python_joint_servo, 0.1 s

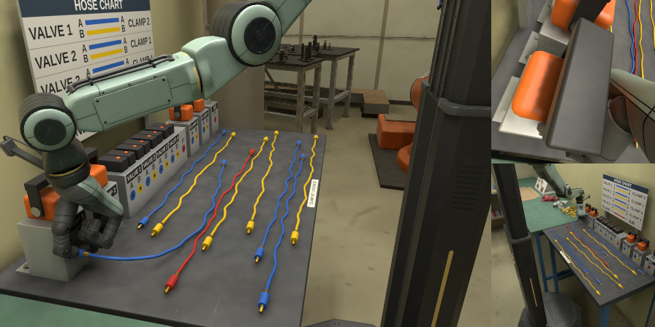R joints -40 40 38 -7 -88 151, 566 371 41, 16 38 -91, -30 -86 -41, 0, tips 17 43 127, 24 68 131, 8 54 76, -14 52 67. Torso joints 830. Base. Camera 157 865 462, 19 -90 -39, -98 -20 0
arm.servo_j([-0.701, 0.695, 0.665, -0.131, -1.542, 2.637])
arm.gripper.move(0.000)
arm.move_thumb(0.017, 0.043, 0.127)
arm.move_index(0.024, 0.068, 0.131)
arm.move_middle(0.008, 0.054, 0.076)
arm.move_ring(-0.014, 0.052, 0.067)
torso.move(0.830)
base.move(0.000, 0.000, 0.000)

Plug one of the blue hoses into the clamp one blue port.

arm.servo_j([-0.686, 0.740, 0.583, -0.130, -1.503, 2.627])
arm.move_thumb(0.026, 0.064, 0.115)
arm.move_index(0.029, 0.047, 0.117)
arm.move_middle(0.008, 0.054, 0.075)
arm.move_ring(-0.014, 0.051, 0.068)
